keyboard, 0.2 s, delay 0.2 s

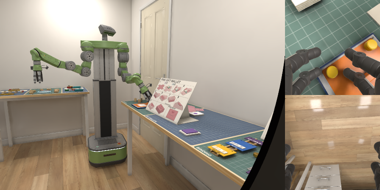R -953 164 1611, 0 100 0, 38 0 -92, 126, tips 18 -74 147, 18 74 147, -18 74 147, -18 -74 147. L 86 334 1628, 56 82 -10, -18 0 -98, 36, tips 18 26 147, 18 -26 147, -18 -26 147, -18 26 147. Base. Camera 376, 0 17 99, 100 -1 0

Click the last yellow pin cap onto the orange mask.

L> d1 r9 w7 x1
